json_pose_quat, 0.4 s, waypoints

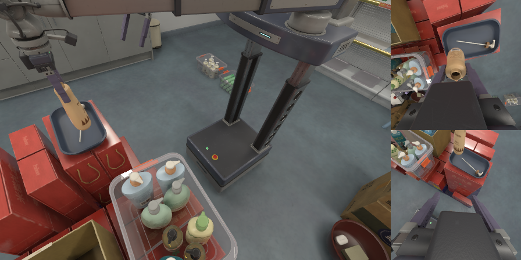R 588 -204 1135, 51 25 -82, 43 -90 0, 80. L 874 -65 1092, 0 0 -100, -10 -99 0, 48. Camera 833 512 1473, -42 -49 -77, -81 59 7
{"right": {"position": [0.588, -0.204, 1.135], "rotation": [0.067, -0.930, -0.212, -0.291], "gripper": 0.080}, "left": {"position": [0.874, -0.065, 1.092], "rotation": [0.002, 0.999, -0.051, -0.001], "gripper": 0.048}}

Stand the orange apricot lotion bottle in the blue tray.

{"right": {"position": [0.587, -0.204, 1.122], "rotation": [0.067, -0.930, -0.212, -0.293]}, "left": {"position": [0.874, -0.065, 1.079], "gripper": 0.038}}
